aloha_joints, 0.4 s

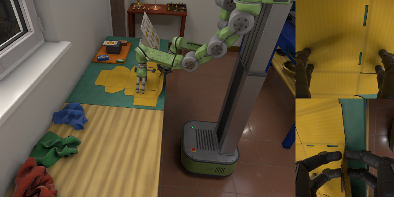R joints -21 -16 16 109 25 -106 -122, 448 -99 32, 39 -1 -92, -92 9 -39, 4, tips 18 -11 128, 18 9 128, -18 11 129, -18 -11 129. L joints -14 28 6 63 41 -120 -35, 576 72 15, 1 0 -100, 0 100 0, 126, tips 19 74 147, 18 -74 147, -18 -74 147, -18 74 147. Torso joints 742. Base. Camera 420 1299 877, 7 -78 -62, -99 -11 2
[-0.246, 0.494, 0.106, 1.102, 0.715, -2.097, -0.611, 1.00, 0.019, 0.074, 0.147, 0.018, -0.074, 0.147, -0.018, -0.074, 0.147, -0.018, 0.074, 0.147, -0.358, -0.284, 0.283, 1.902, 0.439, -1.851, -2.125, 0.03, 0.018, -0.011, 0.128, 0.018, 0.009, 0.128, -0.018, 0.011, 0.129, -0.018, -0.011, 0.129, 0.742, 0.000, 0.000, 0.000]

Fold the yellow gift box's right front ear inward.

[-0.246, 0.499, 0.083, 1.083, 0.688, -2.050, -0.635, 0.93, 0.018, 0.067, 0.149, 0.018, -0.065, 0.150, -0.018, -0.070, 0.148, -0.018, 0.070, 0.148, -0.404, -0.361, 0.291, 2.000, 0.318, -1.772, -1.986, 0.16, 0.018, -0.017, 0.131, 0.018, 0.016, 0.131, -0.018, 0.019, 0.131, -0.018, -0.019, 0.131, 0.741, 0.000, 0.000, 0.000]
